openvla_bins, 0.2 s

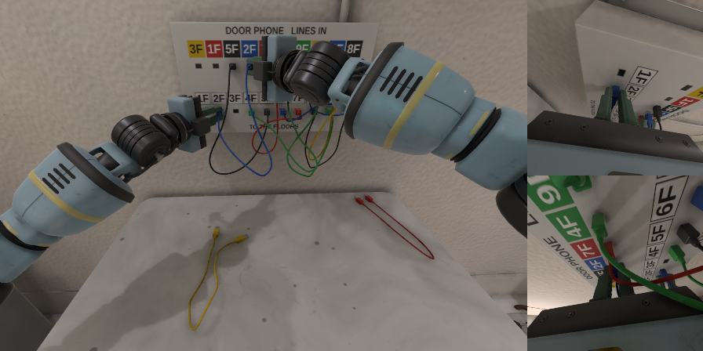R -23 -244 492, -53 -43 73, 0 86 51, 12. L -117 -154 548, 47 -45 76, 0 -86 -51, 12. Base. Head 2 31. Camera 1208, 0 -86 -51

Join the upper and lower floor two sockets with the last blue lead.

128 125 132 128 128 128 1 128 126 130 128 128 128 0 128 128 128 128 128
